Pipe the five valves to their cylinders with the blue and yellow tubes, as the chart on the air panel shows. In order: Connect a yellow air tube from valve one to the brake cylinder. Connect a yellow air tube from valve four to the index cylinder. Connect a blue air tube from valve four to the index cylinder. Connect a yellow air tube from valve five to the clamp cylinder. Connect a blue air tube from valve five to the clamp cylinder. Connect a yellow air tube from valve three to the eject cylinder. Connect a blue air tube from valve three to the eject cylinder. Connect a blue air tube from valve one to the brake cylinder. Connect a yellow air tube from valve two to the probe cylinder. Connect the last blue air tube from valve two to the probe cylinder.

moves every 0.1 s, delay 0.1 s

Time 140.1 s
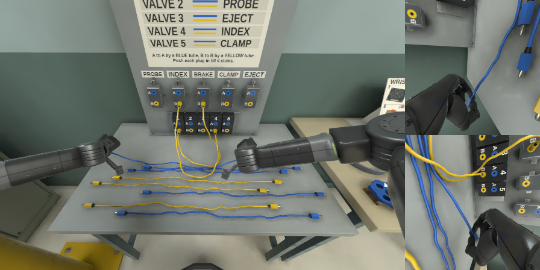C542 R554625355563573527462499593003t518534606i518558608m506546561r490543555l478542550e599550298 L396623362437572528460501408003t518466606i518441608m507455562r490458555l478458550e372557269 E500538

R484478488500480505500 L541470499499517496500
R484477488500480505500 L541469499500518496500m500500501
R484477487500480504500e520485483 L541469499500518496500
R484478487500480504500t501513493i503487492m500500501l500500501e518485483 L540469499500517496500e500494500
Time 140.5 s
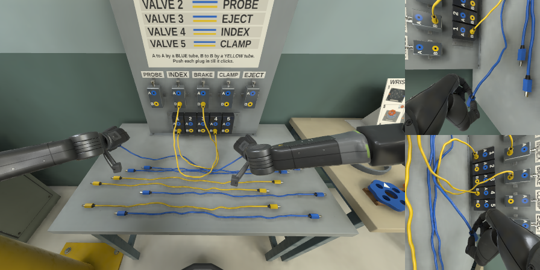C542 R547616351549576542439496579003t518534606i518558608m506546562r490543555l478542550e607545291 L412612362449575541440503420003t518466606i518441608m507455562r490457556l478458551e371554267 E500538

R484478488500480504500e517485483 L540469499500517496500e503484504
R483478489500480505500t501511494i502489494 L540470499499518496500
R482477490500479505500 L541468499500518496500
R480479491499479505500t501513493i503487492 L541470498499518496500
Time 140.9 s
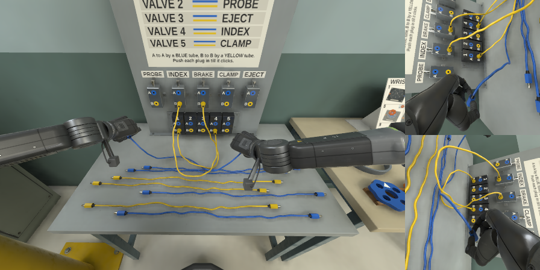C542 R539608347532578553420492559003t518534606i518558608m506546562r490544555l478542551e613540285 L428601362464578551423506437003t518466606i518441608m507455563r490457556l478458551e373547269 E500538

R479479495500480504500t501512494i502488493 L540469499499518496500
R477481498500480504500t501514493i503486492 L539469499499518496500t500491496i502511494
R476483502500480505500i503487492 L540470499500517495500t500489494i503513492
R475487508499479505500t501514492i503486492 L541470499500517495500t500486493i503515491
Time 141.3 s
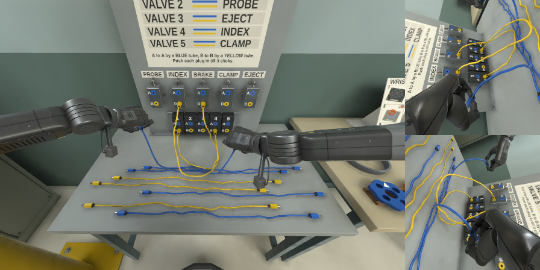C542 R528600347509580560406486532003t518534606i518558608m506546562r490544555l478542551e614535282 L446588363483580558409511459003t518466606i518442608m507455563r490457556l478458551e376542272 E500538

R477492513499479505500t502516491i504484490 L540470499500517496500t500487493i503514491
R480498518500480504500t502519489i504482488 L540470500499518496500t500491496i502511494m500500499e514486515
R484502523500480505500t502521488i504481487 L540470503499518496500t500489494i502513492
R488508529500482504500t503522486i505479485 L538475511500518496500t501486493i503515491
